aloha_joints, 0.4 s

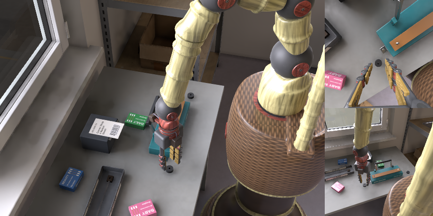R joints -25 10 53 104 -1 14 -115, 389 169 806, -1 -1 -100, -61 -79 1, 42. Torso joints 262. Camera 233 1126 2098, 13 -68 -72, -99 -17 -1
[-0.441, 0.180, 0.918, 1.808, -0.025, 0.241, -2.016, 0.32, 0.262]

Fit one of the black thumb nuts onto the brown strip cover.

[-0.444, 0.200, 0.932, 1.794, 0.010, 0.212, -2.068, 0.32, 0.262]
